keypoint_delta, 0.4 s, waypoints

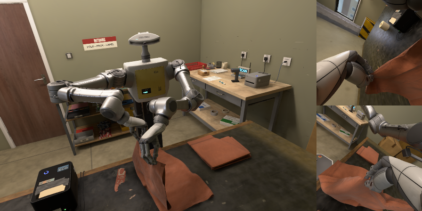R -133 517 732, 0 100 0, 94 0 33, 0, tips 18 46 133, 26 60 136, 6 59 135, -11 53 131. L -58 493 544, 13 88 -45, 82 16 56, 0, tips 18 -46 132, 25 -60 135, 6 -59 134, -11 -56 131. Base. Camera 768, -3 42 91, 100 8 0

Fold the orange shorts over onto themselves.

R500500500t501513495i498489496m500495498r500500500 L501498500t500491496i499508497m500502499r500499499 B500500500
